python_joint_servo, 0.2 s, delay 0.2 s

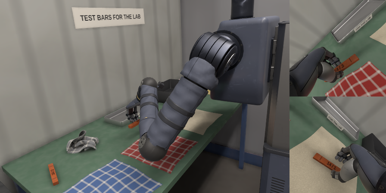R joints -1 45 -26 128 16 -72 41, 420 -227 44, 0 0 -100, 100 6 0, 36, tips 15 21 124, 21 72 126, 4 72 126, -13 73 122, -28 75 109. L joints 25 24 -43 118 12 -90 43, 485 90 99, 0 0 -100, -99 12 0, 15, tips 15 -31 125, 21 -61 125, 4 -61 126, -13 -60 121, -28 -58 109. Torso joints 759. Base. Camera -140 812 530, 59 -74 -31, -80 -60 -9
right.servo_j([-0.012, 0.779, -0.455, 2.227, 0.273, -1.257, 0.723])
right.gripper.move(0.036)
right.move_thumb(0.015, 0.021, 0.124)
right.move_index(0.021, 0.072, 0.126)
right.move_middle(0.004, 0.072, 0.126)
right.move_ring(-0.013, 0.073, 0.122)
right.move_little(-0.028, 0.075, 0.109)
left.servo_j([0.445, 0.419, -0.750, 2.066, 0.212, -1.579, 0.744])
left.gripper.move(0.015)
left.move_thumb(0.015, -0.031, 0.125)
left.move_index(0.021, -0.061, 0.125)
left.move_middle(0.004, -0.061, 0.126)
left.move_ring(-0.013, -0.060, 0.121)
left.move_little(-0.028, -0.058, 0.109)
torso.move(0.759)
base.move(0.000, 0.000, 0.000)

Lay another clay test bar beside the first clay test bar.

right.servo_j([-0.004, 0.780, -0.453, 2.233, 0.282, -1.269, 0.721])
right.move_ring(-0.012, 0.073, 0.122)
left.servo_j([0.445, 0.419, -0.750, 2.067, 0.212, -1.580, 0.744])
left.gripper.move(0.000)
left.move_thumb(0.012, -0.048, 0.119)
left.move_index(0.020, -0.053, 0.122)
left.move_middle(0.004, -0.055, 0.123)
left.move_ring(-0.013, -0.057, 0.120)
